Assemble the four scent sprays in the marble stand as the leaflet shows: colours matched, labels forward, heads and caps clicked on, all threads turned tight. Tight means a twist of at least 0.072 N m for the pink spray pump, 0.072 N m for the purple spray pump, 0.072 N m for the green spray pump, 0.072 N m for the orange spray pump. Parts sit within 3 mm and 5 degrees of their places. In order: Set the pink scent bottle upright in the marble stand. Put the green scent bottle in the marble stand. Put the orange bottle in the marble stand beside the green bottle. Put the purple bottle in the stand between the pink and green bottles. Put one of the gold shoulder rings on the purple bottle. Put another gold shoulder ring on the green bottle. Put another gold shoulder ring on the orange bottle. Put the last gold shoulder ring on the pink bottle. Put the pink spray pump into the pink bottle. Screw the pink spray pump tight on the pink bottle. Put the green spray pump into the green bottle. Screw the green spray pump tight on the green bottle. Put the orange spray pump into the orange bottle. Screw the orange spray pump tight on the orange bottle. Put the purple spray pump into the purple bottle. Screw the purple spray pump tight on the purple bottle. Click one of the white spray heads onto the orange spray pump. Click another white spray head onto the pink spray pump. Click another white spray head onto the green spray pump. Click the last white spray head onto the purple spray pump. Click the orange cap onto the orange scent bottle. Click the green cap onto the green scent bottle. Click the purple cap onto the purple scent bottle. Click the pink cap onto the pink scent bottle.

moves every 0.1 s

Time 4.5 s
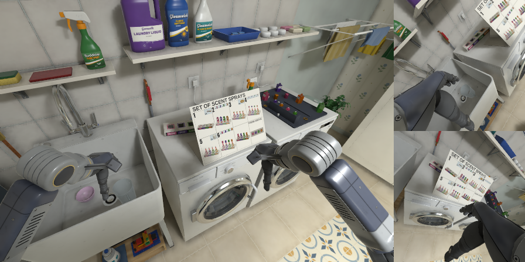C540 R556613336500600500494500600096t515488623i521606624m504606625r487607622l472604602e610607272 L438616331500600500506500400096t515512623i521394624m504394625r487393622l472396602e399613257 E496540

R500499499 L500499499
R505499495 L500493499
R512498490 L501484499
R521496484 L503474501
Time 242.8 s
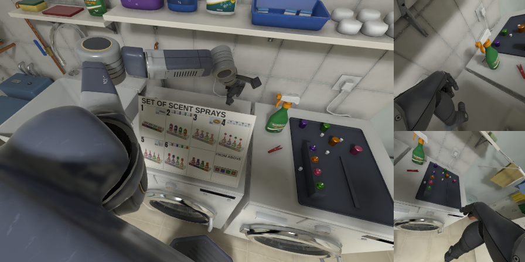C552 R620605239500600500564500577096t515488623i521606624m504606625r487607622l472604602e588609166 L546616380500600500439500421019t517477606i517430608m506456574r490460566l479461560e452555348 E539552

L546495472e543497509
L545497471e545497506
L544499471e545501504
Re499499501 L544501470e546503501
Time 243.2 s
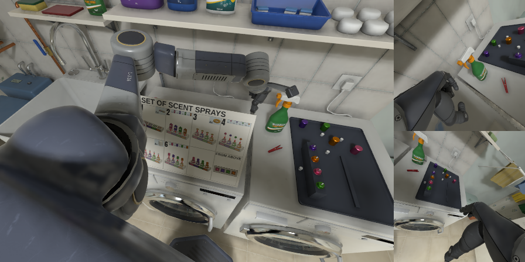C552 R620605238500600500564500577096t515488623i521606624m504606625r487607622l472604602e588610167 L566615368500600500439500421019t517477606i517430608m506456574r490460566l479461560e471554351 E539552

L543504469e549502497
L542507468e548504494
L542507468
L540511467
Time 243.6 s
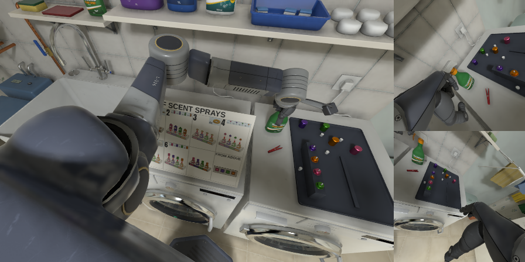C552 R620605238500600500564500577096t515488623i521606624m504606625r487607622l472604602e588609167 L585617354500600500439500421019t517477606i517430608m506456574r490460566l479461560e491555348 E539552

L537515466e545511485
L536517466e542510482
L535520466e541512479
L534522466e539514476
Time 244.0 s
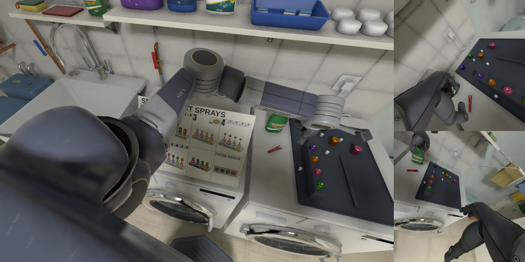C552 R620605238500600500564500577096t515488623i521606624m504606625r487607622l472604602e588609167 L602625339499600500439499421019t517477606i517430608m506456574r490460566l479461560e510560340 E539552

L533524466e537516473
L530525469e534518471
L526526472e529518471
L520524478e523515474
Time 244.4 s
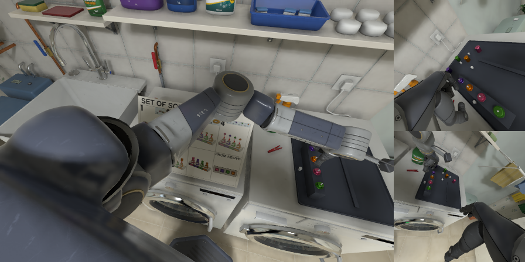C552 R620605239500600500564500577096t515488623i521606624m504606625r487607622l472604602e588609167 L615637326499600500439499421019t517477606i517430608m506456574r490460566l479461560e525568328 E539552

L514522485e518513478
L507517492
L502512496
L500506499
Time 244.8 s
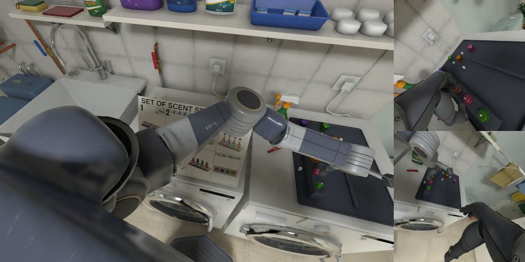C552 R620605239500600500564500577096t515488623i521606624m504606625r487607622l472604602e588610167 L620645321499600500439500421019t517477606i517430608m506456574r490460566l479461560e529572321 E539552

hold
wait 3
L498499500
hold
L498502500
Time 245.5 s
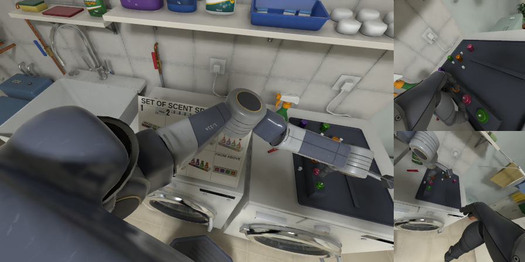C552 R620605239500600500564500577096t515488623i521606624m504606625r487607622l472604602e588610167 L620645321500600500439500421019t517477606i517430608m506456574r490460566l479461560e530572321 E539552

L498506501
L498511501
L498514500
L497515500
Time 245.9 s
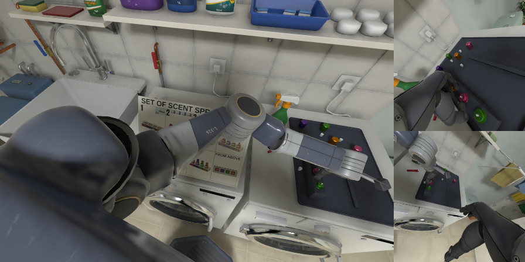C552 R620605239500600500564500577096t515488623i521606624m504606625r487607622l472604602e588610167 L620651321500600500439500421019t517477606i517430608m506456574r490460566l479461560e530575320 E539552

L498512500
L498509499
L499505499
L499502500
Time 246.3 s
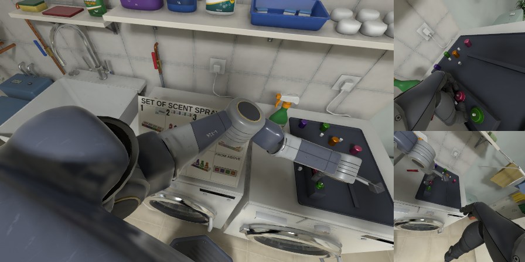C552 R620605239500600500564500577096t515488623i521606624m504606625r487607622l472604602e588610167 L620654322500600500439500421019t517477606i517430608m506456574r490460566l479461560e530578319 E539552

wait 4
L498499500
L497500501
hold
hold
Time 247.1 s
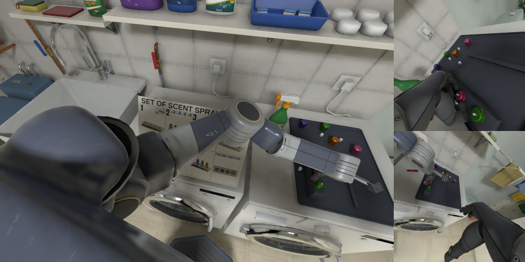C552 R620605239500600500564500577096t515488623i521606624m504606625r487607622l472604602e588610167 L619655322500600500439500421019t517477606i517430608m506456574r490460566l479461560e530578319 E539552

hold
Lt501495500i501505500
hold
Li501505500
Lt500498500i500505500
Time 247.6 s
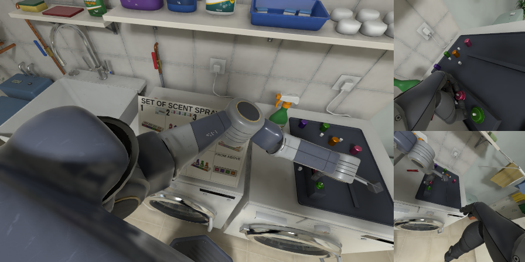C552 R620605239500600500564500577096t515488623i521606624m504606625r487607622l472604602e588610167 L619655322500600500439500421012t518472606i518435608m506456574r490460566l479461560e530578319 E539552

Li500505500
Lt500498500i501505500
Lt500501500i500501499
Lt500498499i501503498m500500499r500500499l500500499
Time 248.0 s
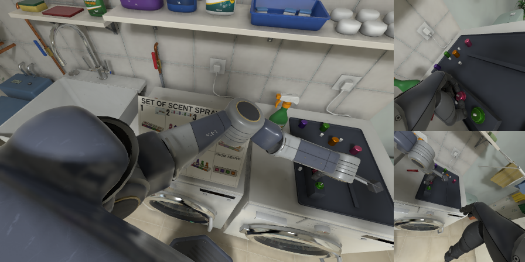C552 R620605239500600500564500577096t515488623i521606624m504606625r487607622l472604602e588610167 L619655322500600500439500421010t517472607i518438609m507456574r490460566l479461560e530578319 E539552

Lt500496498i501505497m500500497r500500497l500500497
Lt500495498i501506497l501500497
Lt500495498i501508496m500500497r500500497
Lm500500497r500500497l501499498
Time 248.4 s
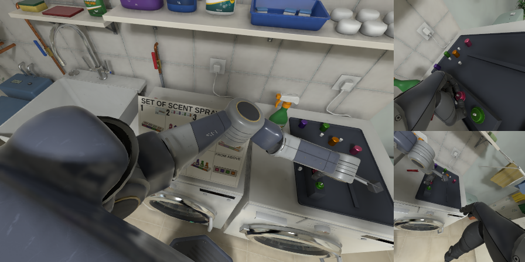C552 R620605239500600500564500577096t515488623i521606624m504606625r487607622l472604602e588610167 L619655322500600500439500421009t517470606i518437608m507456570r491460563l479461557e530578319 E539552

L498497499t501495498m500500497l500500498
L498494500m500500497r499500497l500500498
L499488500m500500497r499500497l500500498
L499479499e499486505
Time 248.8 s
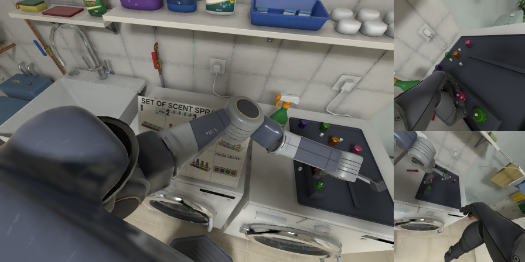C552 R620605239500600500564500577096t515488623i521606624m504606625r487607622l472604602e588609167 L619651322500600500438500421008t518470606i518437609m507456566r490460559l479460554e529577320 E539552

L498470500m500500497r500499497l500499498
L496462502
L492457506
L483458516m500499498r500499499l500499499e484476522
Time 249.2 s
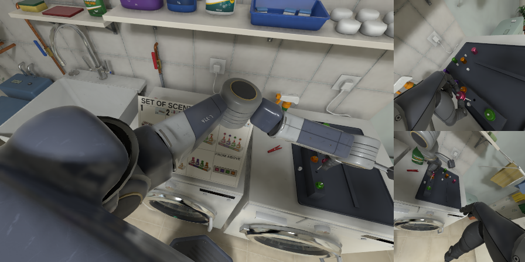C552 R620605239500600500564500577096t515488623i521606624m504606625r487607622l472604602e588609167 L617634324500600500438500421008t518470606i518437609m507456564r490459557l478459552e527568325 E539552

L474462525
L468468531500499500500
L465474533t500496498i502509496r500499499l500500499
L463478534e464487525
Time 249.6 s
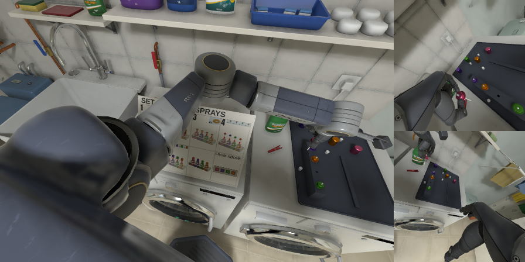C552 R620605239500600500564500577096t515488623i521606624m504606625r487607622l472604602e588609167 L604621337500600500439501421009t518470606i518437609m507455562r490458556l478458551e514560338 E539552

L463480535500499501500e463485521
L461483534e460488519
L459486533500498500500e458493517
L458488532e457493514
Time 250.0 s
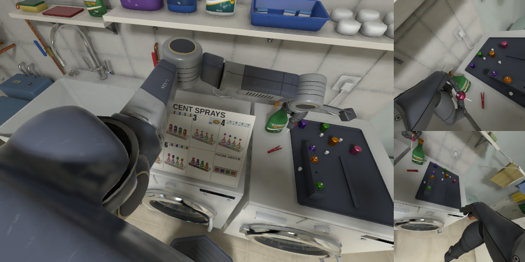C552 R620606238500600500564500577096t515488623i521606624m504606625r487607622l472604602e587610167 L587615352500600501441501419009t518470606i518437609m507455562r490458556l478458551e496556347 E539552

L456490531499498500500e456494511
L455493530499497500500e456496508
L454494528500496500500e456497505
Re504500500 L453496526500496501500e457497502
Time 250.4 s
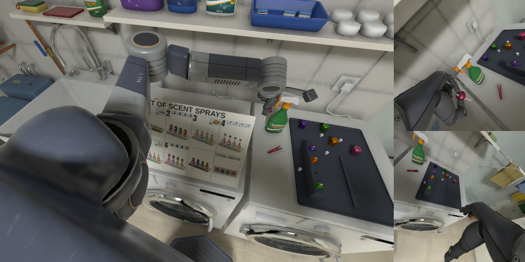C552 R620606238500600500564500577096t515488623i521606624m504606625r487607622l472604602e587610167 L568613365501600500445500417009t518470606i518437609m507455562r490458556l478458551e476554350 E539552

L452498526500497501500e457498499
L452500525500497500500e456499496
L451501523500496500500e459500494
Re502500500 L450503522500495501500e459501491
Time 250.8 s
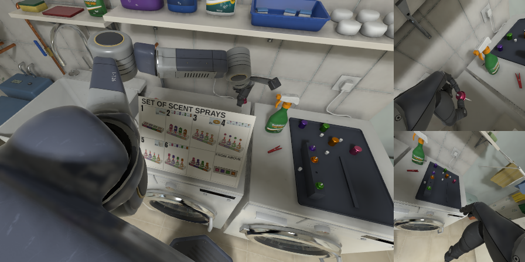C552 R620606238500600500564500577096t515488623i521606624m504606625r487607622l472604602e588610167 L547613377500600500450500414009t518470606i518437609m507455562r490458556l478458551e457553349 E539552

L450503522500495500500e459501488
L451503521500496500500e463502487
L451502522500496500500e464502485
L451504521500496500500e465502483
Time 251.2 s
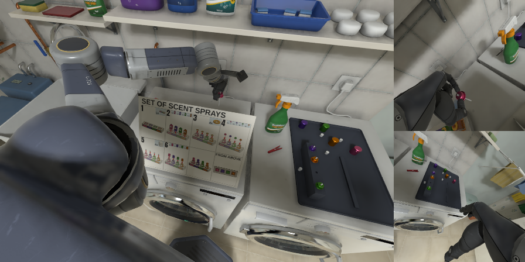C552 R620605239500600500564500577096t515488623i521606624m504606625r487607622l472604602e588609167 L526614387500600500455500410009t518470606i518437609m507455562r490458556l478458551e439553343 E539552

L451505521500496500500e470503483
L451503522500497500500e472502482
L451503521500497500500
L451503521500496501500
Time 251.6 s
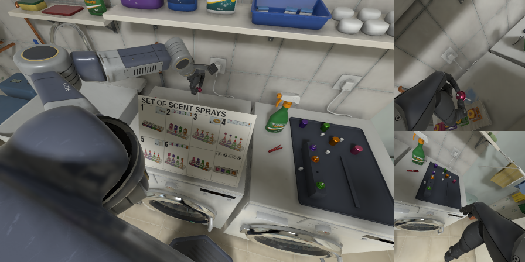C552 R620604239500600500564500577096t515488623i521606624m504606625r487607622l472604602e589609166 L505615397500600500460500408009t518470606i518437609m507455562r490458556l478458551e426554335 E539552

L451503521500497500500e481504484
L451504522500497500500e482504484
L451504522501497500500e485508486
L451504521501497500500e487509488
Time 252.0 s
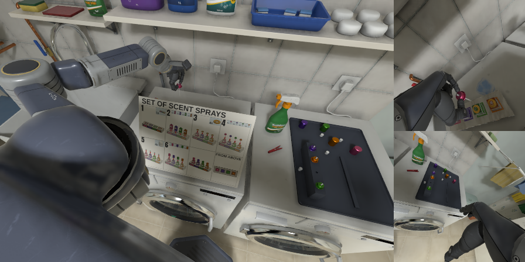C552 R620606239500600500564500577096t515488623i521606624m504606625r487607622l472604602e588610167 L483618407500600500464500407009t518470606i518437609m507455562r490458556l478458551e418557328 E539552

L451505521e491508491
L452508521500498500500e494511493
L453510520500497500500t501496499i501509494r499499500e496512495
L457514518
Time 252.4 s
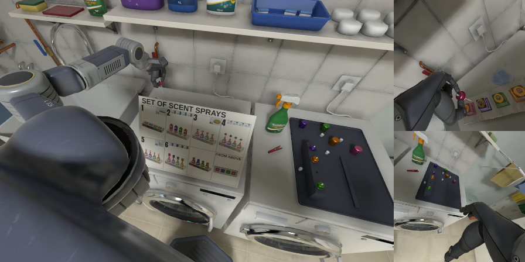C552 R620605239500600500564500577096t515488623i521606624m504606625r487607622l472604602e589609167 L463622417500600500468500405009t518470607i518437609m507455562r490457556l478458551e415561324 E539552

L465517515501499501500
L476519510501499501500
L485518506500499500500
L493513502
